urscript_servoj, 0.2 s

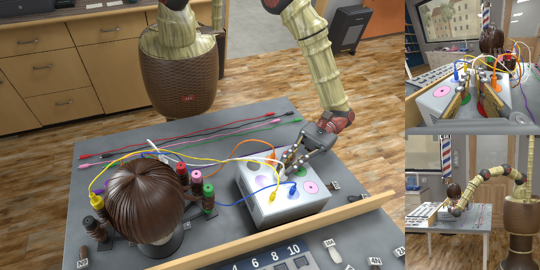R joints -37 62 26 56 -81 94 -35, 722 183 129, 46 -88 -5, -89 -46 -1, 12. Torso joints 231. Base. Camera 1037 -115 674, -66 14 -74, 23 97 -2
servoj([-0.6509, 1.0797, 0.4500, 0.9769, -1.4083, 1.6331, -0.6113])
rq_move(232)
set_torso([0.231])
set_base([0.000, 0.000, 0.0000])

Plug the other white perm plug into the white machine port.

servoj([-0.6530, 1.0742, 0.4518, 0.9819, -1.4066, 1.6349, -0.6115])
rq_move(202)
set_base([0.000, 0.000, -0.0001])
